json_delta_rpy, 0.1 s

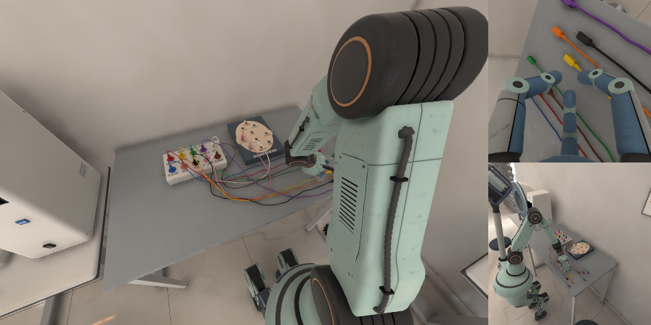R 311 -277 51, 0 -70 -71, 0 71 -70, 24, tips 0 -20 147, 18 10 147, -17 10 147. Base. Head -22 52. Camera 46 182 629, 57 -23 -79, -37 -93 0

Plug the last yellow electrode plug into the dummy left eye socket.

{"arm": {"position": {"x": 0.2, "y": -0.4, "z": 0.1}}}
